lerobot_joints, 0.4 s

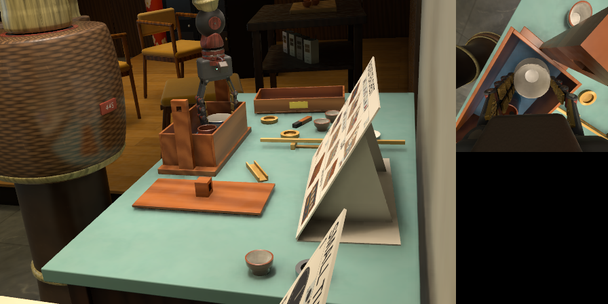R joints -50 32 51 89 5 8 -92, 320 350 854, -1 1 -100, 69 73 0, 81. Torso joints 430. Base. Camera 1007 -988 1313, -42 84 -35, 91 42 -9
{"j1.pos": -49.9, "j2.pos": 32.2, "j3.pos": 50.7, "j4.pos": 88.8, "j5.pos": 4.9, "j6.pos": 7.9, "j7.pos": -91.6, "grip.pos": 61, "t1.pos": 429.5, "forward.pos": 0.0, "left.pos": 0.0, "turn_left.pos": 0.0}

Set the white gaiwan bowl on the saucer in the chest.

{"j1.pos": -49.9, "j2.pos": 32.5, "j3.pos": 50.6, "j4.pos": 88.5, "j5.pos": 4.9, "j6.pos": 8.0, "j7.pos": -91.6, "grip.pos": 71, "t1.pos": 429.5, "forward.pos": 0.0, "left.pos": -0.1, "turn_left.pos": 0.0}
